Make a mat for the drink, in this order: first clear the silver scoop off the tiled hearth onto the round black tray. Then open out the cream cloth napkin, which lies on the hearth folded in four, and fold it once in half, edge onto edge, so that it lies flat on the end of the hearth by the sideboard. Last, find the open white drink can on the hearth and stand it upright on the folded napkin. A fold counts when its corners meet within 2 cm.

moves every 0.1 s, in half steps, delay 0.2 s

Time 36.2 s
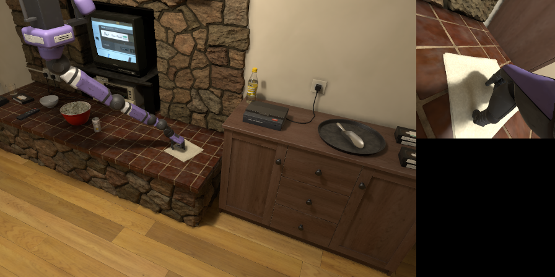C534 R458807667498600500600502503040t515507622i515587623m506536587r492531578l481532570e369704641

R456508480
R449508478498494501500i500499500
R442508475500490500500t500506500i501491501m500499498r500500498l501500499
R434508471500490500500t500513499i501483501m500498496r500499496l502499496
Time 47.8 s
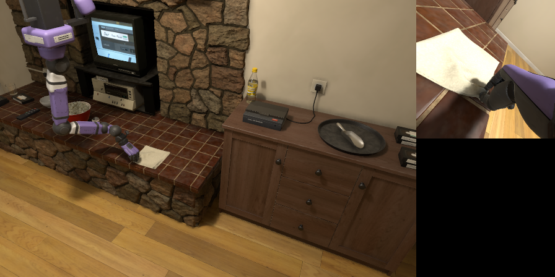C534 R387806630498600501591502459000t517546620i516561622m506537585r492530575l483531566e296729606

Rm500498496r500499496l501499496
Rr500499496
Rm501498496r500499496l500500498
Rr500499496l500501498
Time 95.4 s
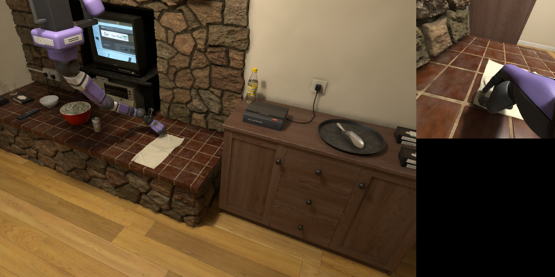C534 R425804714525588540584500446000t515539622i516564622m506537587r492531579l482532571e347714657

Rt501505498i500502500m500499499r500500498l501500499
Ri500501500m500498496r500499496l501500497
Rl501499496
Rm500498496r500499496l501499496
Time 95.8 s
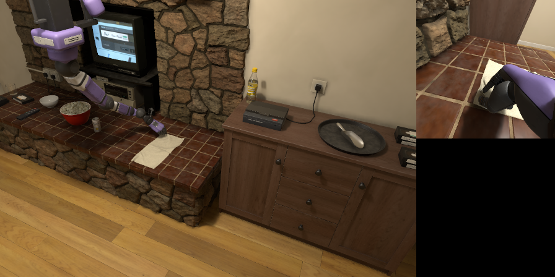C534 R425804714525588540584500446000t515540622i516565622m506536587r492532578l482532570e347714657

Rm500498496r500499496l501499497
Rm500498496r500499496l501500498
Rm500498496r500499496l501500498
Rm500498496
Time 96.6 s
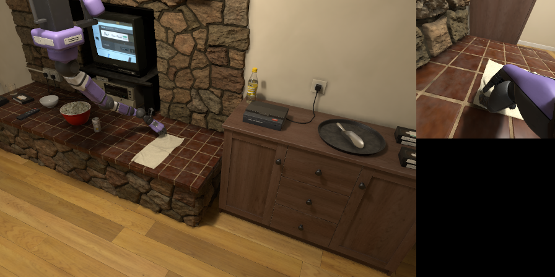C534 R425804714525588540584500446000t516542621i516565622m506535581r492530571l483531563e347714657

hold
hold
hold
hold
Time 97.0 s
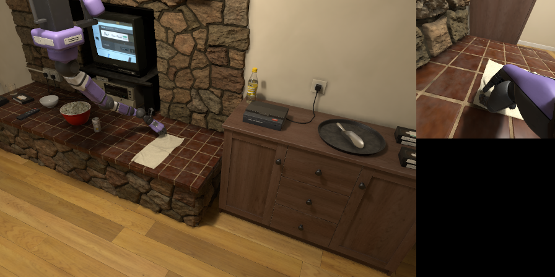C534 R425804714525588540584500446000t516543621i516565622m506535580r492530571l483531563e347714657

hold
R502496499
R511478495497498500500
R522456489495494496500
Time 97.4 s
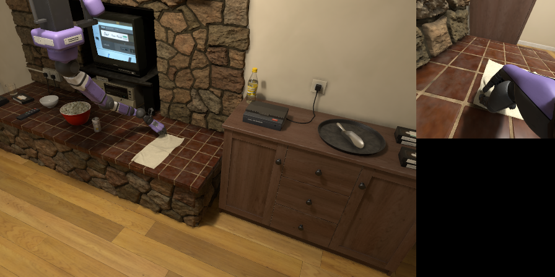C534 R425803714525588540584500446000t516543621i516565622m506535580r492530571l483531563e347714657

R529440486494490495500
R531434485494490495500
R532430486493490497500
R532432486493490497500
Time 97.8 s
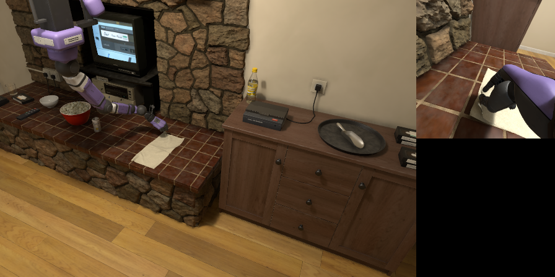C534 R429794712525589538587496450000t516543621i516565622m506535580r492530571l483531563e346718652

R527446490495492496500
R517464490496494495500
R509480496
hold
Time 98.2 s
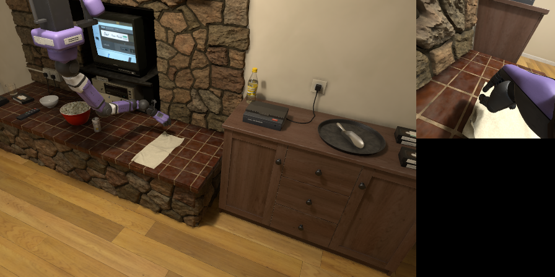C534 R435782709525590536590492456000t516543621i516565622m506535580r492530571l483531563e346721647

R501500502500500500500
hold
hold
hold
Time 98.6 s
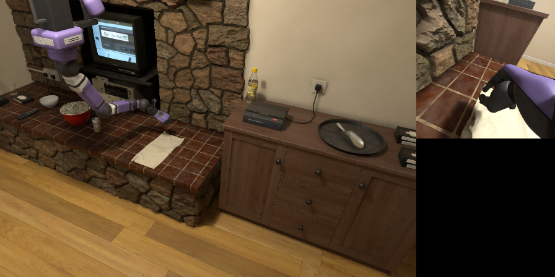C534 R436780709525590535590491457000t516543621i516565622m506535580r492530571l483531563e346721646

hold
hold
hold
hold
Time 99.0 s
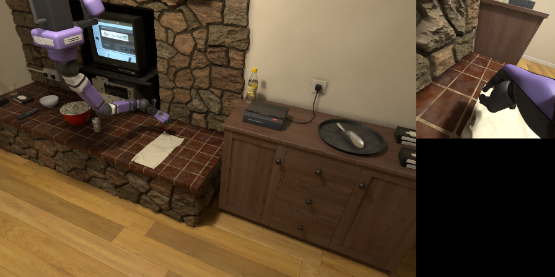C534 R436780709525590536590491457000t516543621i516565622m506535580r492530571l483531563e346721646

hold
hold
hold
hold
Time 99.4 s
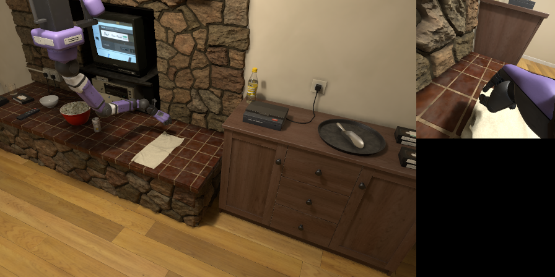C534 R436780709526590536590491457000t516543621i516565622m506535580r492530571l483531563e346721646

hold
hold
hold
hold
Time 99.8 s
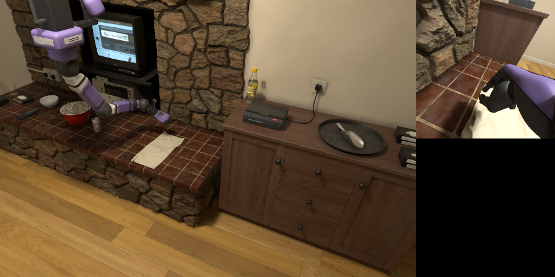C534 R436780709526590536590491457000t516543621i516565622m506535580r492530571l483531563e346721646

hold
hold
hold
hold
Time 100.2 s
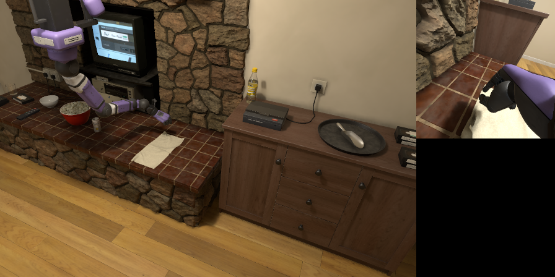C534 R436780709526590536590491457000t516543621i516565622m506535580r492530571l483531563e346721646

hold
hold
hold
hold
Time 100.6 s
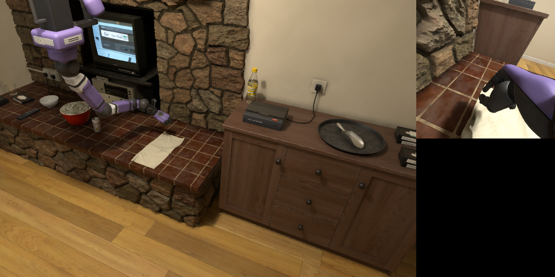C534 R436780709526590536590491457000t516543621i516565622m506535580r492530571l483531563e346721646

hold
hold
hold
hold
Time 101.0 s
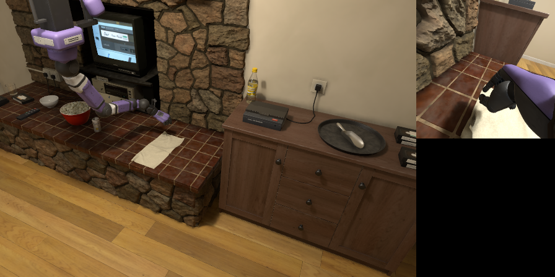C534 R436780709526590536590491457000t516543621i516565622m506535580r492530571l483531563e346721646

hold
hold
hold
hold
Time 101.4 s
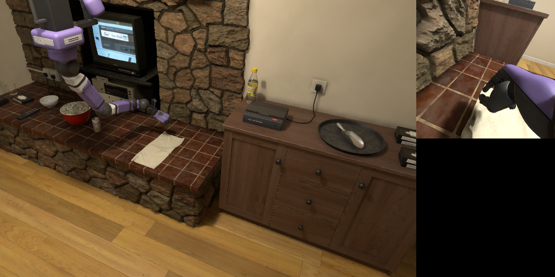C534 R436780709526590536590491457000t516543621i516565622m506535580r492530571l483531563e346721646

hold
hold
hold
hold
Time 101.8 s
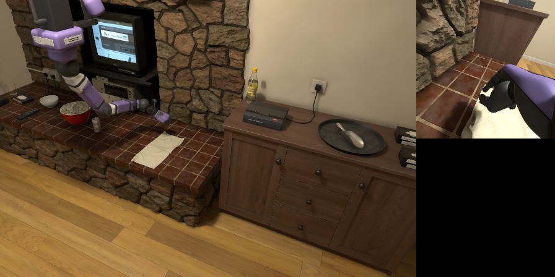C534 R436780709526590536590491457000t516543621i516565622m506535580r492530571l483531563e346721646

hold
R500502500
R500512500e500512500
R500528500e500530500
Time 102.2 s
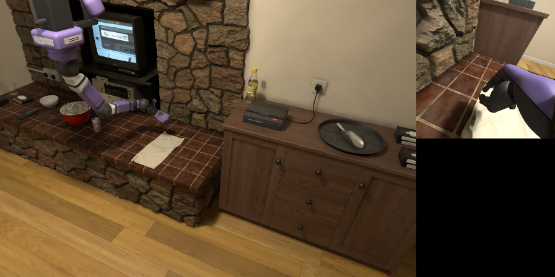C534 R436780709526590536590491457000t516543621i516565622m506535580r492530571l483531563e346721646

R499544498e500542500
R500552500e501544502
R500552500e501544502
R500544500e500544500
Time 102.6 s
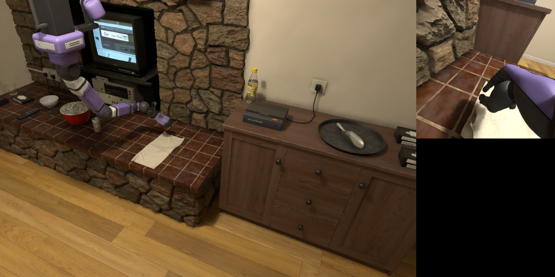C534 R436787709525590535590491457000t516543621i516565622m506535580r492530571l483531563e346726646

R500530500e499544498
hold
hold
hold
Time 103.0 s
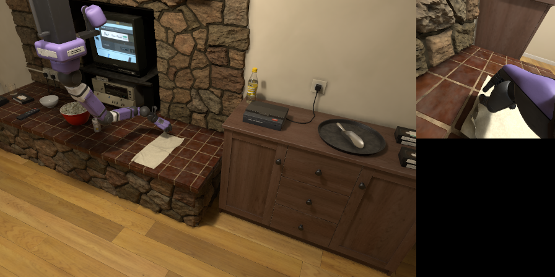C534 R436795709526590536590491457000t516543621i516565622m506535580r492530571l483531563e346735646

hold
hold
R497502500500502500500
R485504506503514498500t499500500l500500501
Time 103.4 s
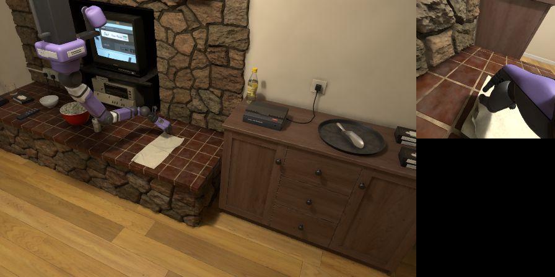C534 R436795709526590536590491457000t516543621i516565622m506535580r492530571l483531563e346736646

R471506514508528494500t499494501m500500502r499501503l500500502
R460508519510534493500t499488501i500501501m500501503r499500504l500501506
R460510519510536493500t499487501i499501501r500500505l500501506
R466512515508536494500m500501503r500501503l500502505
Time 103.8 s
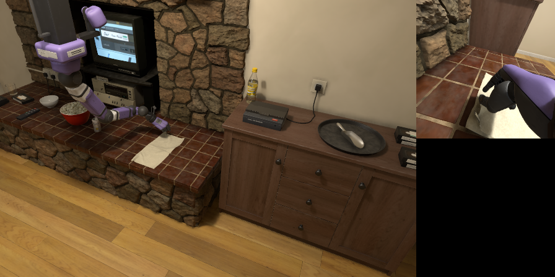C534 R432796711532588535583491446000t516540621i516565622m506535581r492530573l482531564e345734650

R471514514508532494500m500501503r500501502l500501502
R480516510504520495500l500501502
R487524502m500501503
R496528498500502500500m500500502
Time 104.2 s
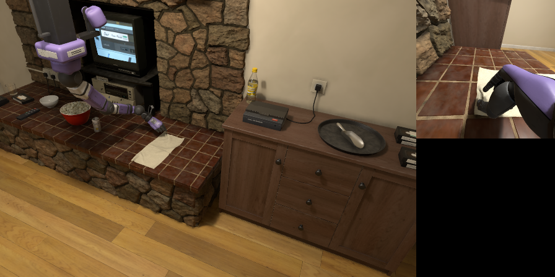C534 R426798714544584532568491427007t515529622i515566623m506536584r491531578l482532569e344726663

R499528498
R501518502
hold
hold
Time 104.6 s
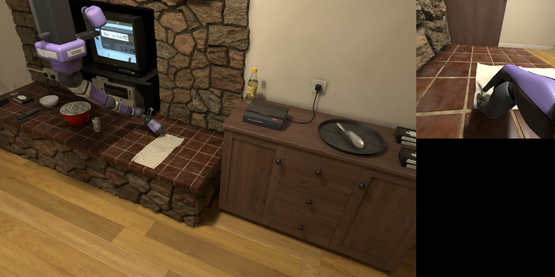C534 R425803714546583531567491426008t515529622i515566623m506536587r491531578l482532570e345721670

hold
Rt500504500i501495499
Rt500505500
Rt500505500
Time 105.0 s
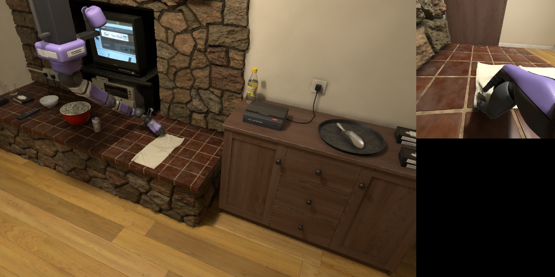C534 R425804714545584531567491426008t515529622i515566623m506536587r491531578l482532570e346719671

Rt500505500i500502500
Rt500504500
Rt500504500i499504501
Rt500504500i499507501
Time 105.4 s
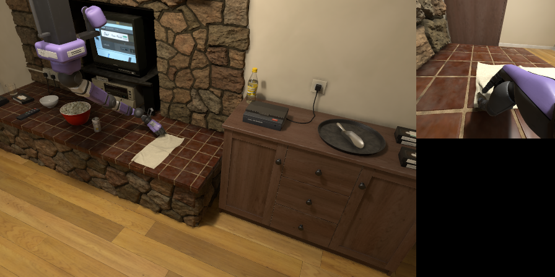C534 R425804714545584531567491426000t515535622i516563622m506536587r491531578l482532570e346719671

Rt500504500
Rt500504500
Rt500504500i500502500
Rt500505500
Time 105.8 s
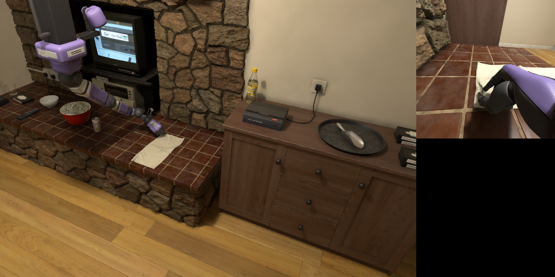C534 R425804714545584531567491426000t515539622i515569623m506536587r491531578l482532570e346719671

Rt500502498i501494499
Rt500505498i501491499m500498496r500499497l501500498
Rt499504499i500494499m500499500r500501500l500500501
Rt499503500i500499500
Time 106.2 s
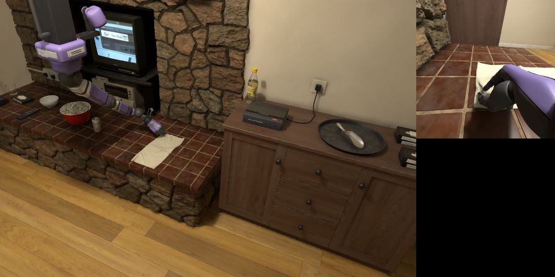C534 R425804714545584531567491426000t516540622i515567623m506537587r491531578l482532570e346719671

Ri499500500m500500501r500501501
Ri500501500
Ri500499500
Ri501496499
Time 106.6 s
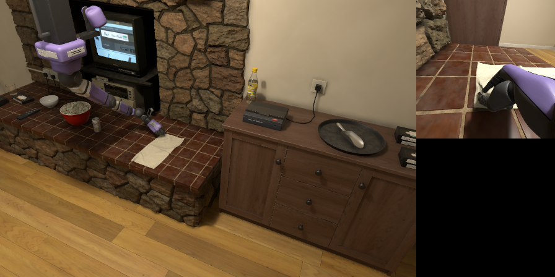C534 R425804714545584531567491426000t516540623i515564622m506537587r491532578l482532571e346719671

hold
hold
Ri499503501
Rt500501499i499505501
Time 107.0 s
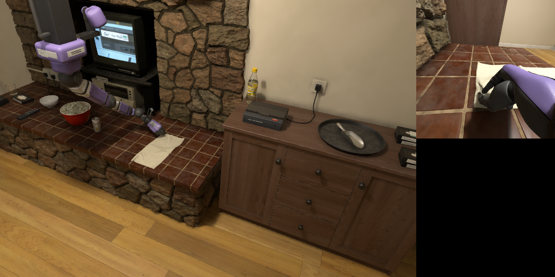C534 R425804714545584531567491426000t516541623i516560622m506537587r491532578l482532571e346719671

Ri499504501
Ri500499500
Rt499501499i500496499
Rt499500499i500495499
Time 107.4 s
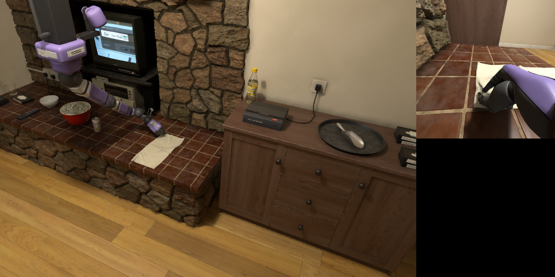C534 R425804714545584531567491426000t516540622i515564623m506537587r491532578l482532571e346719671

Rt499500500i500496500
Rt500499500i500503501
Ri500503500
Ri501497499
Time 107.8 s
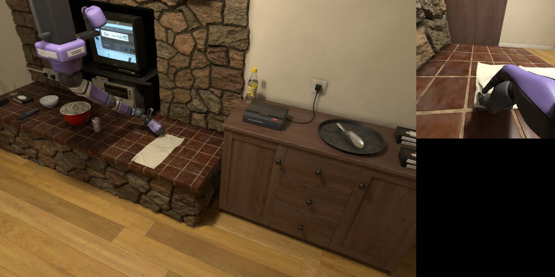C534 R425804714545584531567491426000t515539622i516560622m506537587r491532578l482532571e346719671

Ri500497500
Ri499504501
Ri499505501
Ri500499500
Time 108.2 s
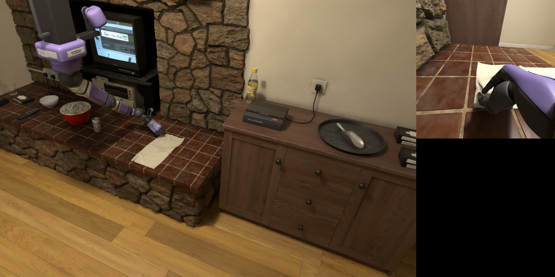C534 R425804714545584531567491426000t515539622i516559622m506536587r491532578l482532571e346719671

hold
Ri500498500
Ri501496499
Ri501496499
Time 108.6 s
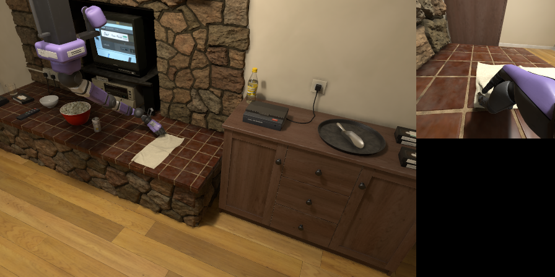C534 R425804714545584531567491426000t515539622i516560622m506536587r491532578l482532571e346719671

hold
Ri500499500
hold
hold
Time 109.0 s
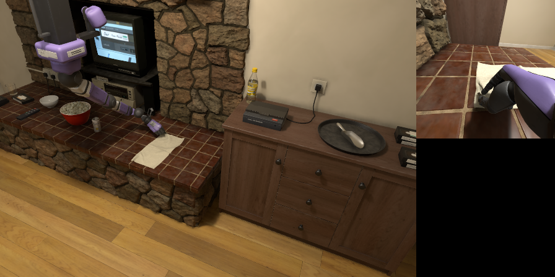C534 R425804714545584531567491426000t515539622i517556621m506536587r491532578l482532571e346719671

Ri500497499
Ri501496499
hold
Ri500499500
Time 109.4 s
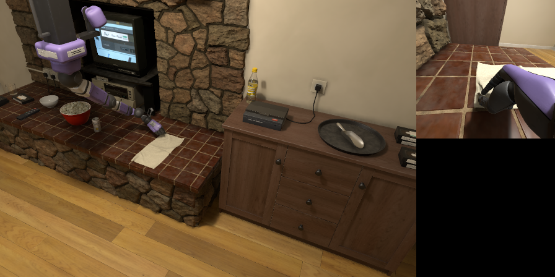C534 R425804714545584531567491426000t515539622i517555621m506536587r491532578l482532571e346719671

Ri500498500
Ri500497499
Ri501496499
hold
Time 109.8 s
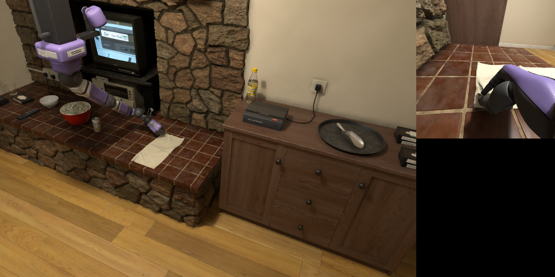C534 R425804714545584531567491426000t515538622i517553620m506536587r491532578l482532571e346719671

hold
R509480496497496500500t501508497i501494498r500499499l501500500
R519460491494492499500t503525488i504478489m500499496r500499496l501500497
R525446484494490499500t506539476i507465477m500498496l502499496
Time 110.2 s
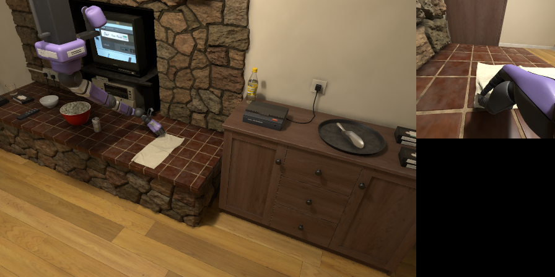C534 R425804714545584531567491426000t515537622i518552620m506536587r491532578l482532571e346719671

R531438485493490497500t507542472i509461472m500498496r500499496
R534432485492488499500t507542472i509462472m501498496r500499496l502500496
R532432486492488499500m501498496r500499496l502499496
R528442487493490497500t508542471m501498496r500499496
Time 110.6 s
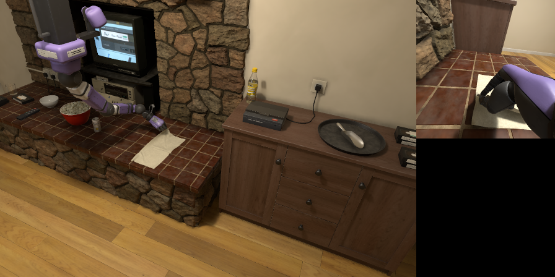C534 R430792711544585530572487432000t515540622i518550619m506535584r492531575l483531567e344728661

R521456492495492496500t510544471i509464472m500499496r500499496l501499496
R514472495m500499496r500499496l500500496
Rm500499496r500499496
Rt511544470m501499496r500499496l500500498
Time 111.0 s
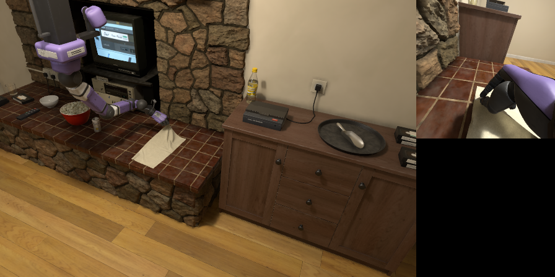C534 R436781709543586529576483438000t511540622i518546618m506536581r492529571l484530562e345731656

R498502501500500500500m501499496r500499496l500500498
Rm501499496r500500496
Rm500499496l500501499
Rt513542471m500499496r500500497
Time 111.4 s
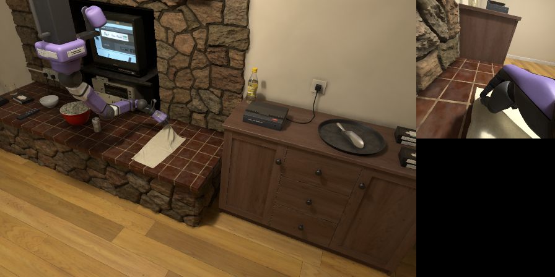C534 R436780709543586529577483438000t510541621i518546618m507536579r492528567l483530558e345731656

Rt511529480i503487488m500498498r500500497
Rt510527482i503488489l501500500
B500496500
Rm501498498 B500485500
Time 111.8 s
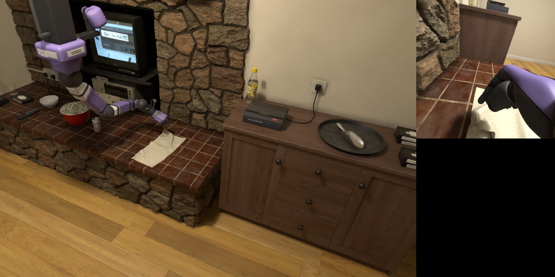C534 R436780709543586529576483438000t512554614i522528608m506538577r492528564l483531557e345731656

Ri503489490m501498498 B501470500
Rm501498498 B501456500
Rt507524486i502492493m501498498r500500498l500500499 B501446500
R503500498t505516492i501499499m501499498r500500496l500500498 B502439500
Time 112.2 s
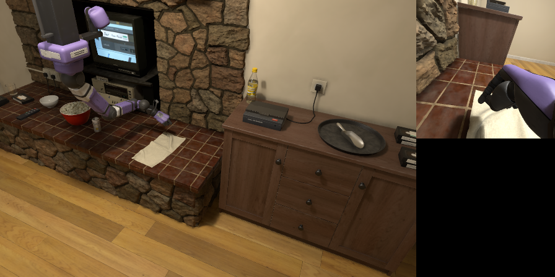C534 R442780706543586529576483438000t513554615i522529608m506539578r492528564l483531556e351731654

Rt503509496i500506503l500500497 B502437500
Rt502502500i499513507r500499497 B502440500
Rt501494504i498519510m500499498r500499498 B502447500
Rt501493503i498519510r499501501l501500502 B501458500
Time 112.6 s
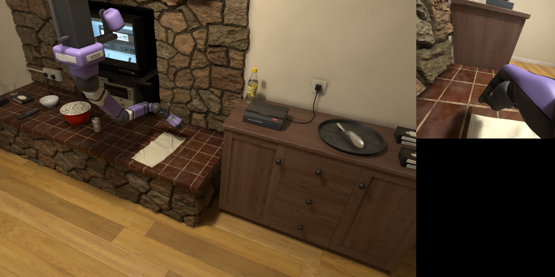C534 R466780695543586529576483438000t513552616i521531609m506540579r493528561l483531554e372731643

Ri500516509m500499499r499502503l501500506 B500471500
Rt503496502m500498501r499502506l501500507 B500486500
Ri501511505r499501505l501501507
Rt503496502i501510504m500498502r500501504l501501506
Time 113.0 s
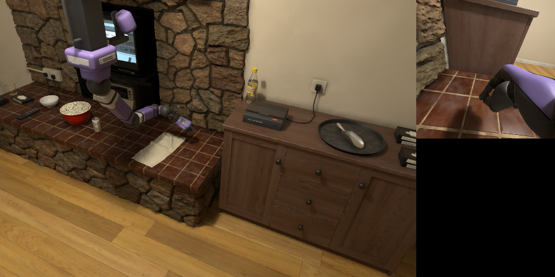C534 R481780688543586529576483438000t509549618i520540615m506539579r492529563l483531556e389731636

Rt503495502i501511504m500498503r500501504l500501506
Rm500497504r500501504l500500506
Ri501508503r499500504
Rt502499501m501498503
